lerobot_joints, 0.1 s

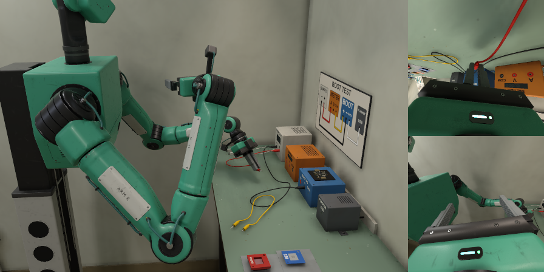R joints 41 21 -6 127 -60 82 -20, 385 -89 1319, -31 95 -7, 95 31 -1, 110. L joints 24 30 -22 95 54 -69 -26, 664 218 887, 45 -48 -75, 73 68 1, 10. Torso joints 709. Base. Camera 364 -1129 1530, 6 94 -34, 100 -7 -2
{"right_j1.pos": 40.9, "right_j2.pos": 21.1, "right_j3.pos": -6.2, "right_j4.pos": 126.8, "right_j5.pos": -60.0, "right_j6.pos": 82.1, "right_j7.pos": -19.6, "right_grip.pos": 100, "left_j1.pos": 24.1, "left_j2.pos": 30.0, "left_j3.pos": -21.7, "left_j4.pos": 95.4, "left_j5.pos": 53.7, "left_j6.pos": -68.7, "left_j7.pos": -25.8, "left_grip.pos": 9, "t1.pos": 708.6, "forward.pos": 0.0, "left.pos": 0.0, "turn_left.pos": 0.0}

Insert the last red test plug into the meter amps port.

{"right_j1.pos": 40.8, "right_j2.pos": 21.1, "right_j3.pos": -6.2, "right_j4.pos": 126.8, "right_j5.pos": -60.0, "right_j6.pos": 82.1, "right_j7.pos": -19.6, "right_grip.pos": 100, "left_j1.pos": 24.1, "left_j2.pos": 28.9, "left_j3.pos": -20.3, "left_j4.pos": 94.5, "left_j5.pos": 46.9, "left_j6.pos": -67.2, "left_j7.pos": -17.3, "left_grip.pos": 0, "t1.pos": 708.7, "forward.pos": 0.0, "left.pos": 0.0, "turn_left.pos": 0.0}
